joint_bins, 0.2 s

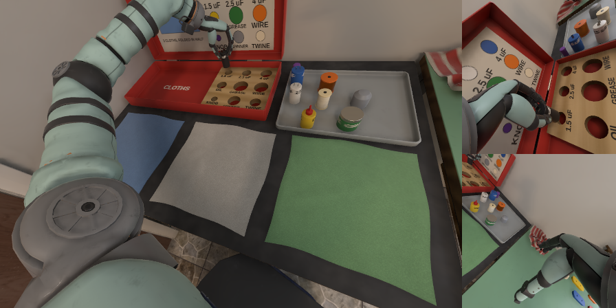R joints 146 93 -86 121 -104 92 -162, 477 -203 272, 0 0 -100, 96 29 0, 81, tips 13 -10 103, 18 89 104, 3 90 105. L joints 73 86 -42 71 126 -77 -2, 640 461 91, 0 0 -100, -90 43 0, 18, tips 13 -23 104, 18 -54 105, 4 -54 105. Torso joints 103. Base. Head 38 42. Camera 226 52 385, 33 46 -83, 58 -79 -20

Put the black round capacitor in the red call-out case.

128 128 128 128 128 128 128 255 128 128 128 128 128 128 128 128 128 122 127 128 129 126 135 124 10 128 128 128 128 128 128 128 128 128 128 128 128 128 128 128
